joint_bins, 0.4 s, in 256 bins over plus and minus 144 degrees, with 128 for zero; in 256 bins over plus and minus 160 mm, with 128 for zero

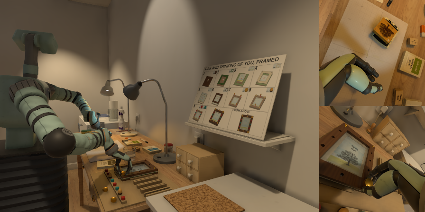R joints 28 59 -51 120 43 -91 111, 422 -258 46, -1 2 -100, 95 -30 -2, 14, tips 13 24 104, 19 51 105, 3 50 105. L joints 62 67 -87 128 54 -88 -86, 447 241 113, 90 -15 -42, 33 -41 85, 13, tips 10 -16 105, 17 -43 105, 3 -42 105. Torso joints 269. Base. Camera 198 -1168 445, 41 91 -9, 91 -41 -1

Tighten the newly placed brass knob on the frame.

127 122 131 126 132 113 142 1 128 128 128 128 128 128 128 128 128 128 128 128 128 128 128 128 42 128 128 128 128 128 128 128 128 128 128 128 128 128
